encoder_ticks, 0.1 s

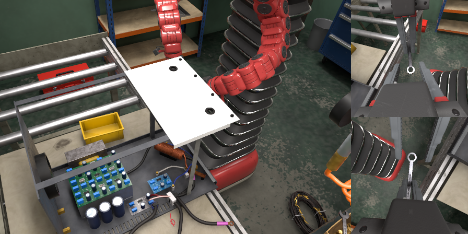R joints -47 -1 26 28 62 -31 -45, 348 51 110, -7 17 -98, 93 38 0, 10. L joints 42 -7 16 29 79 -32 -93, 325 114 125, 29 -71 -64, -93 -38 0, 45. Torso joints 872. Camera 856 863 916, -37 -59 -72, -87 48 6
1508,2035,2349,2371,2753,1695,1539,10,2529,1964,2229,2382,2949,1685,991,45,872

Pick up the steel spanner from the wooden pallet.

1508,2035,2349,2371,2753,1695,1539,0,2519,1963,2225,2381,2942,1688,992,45,872
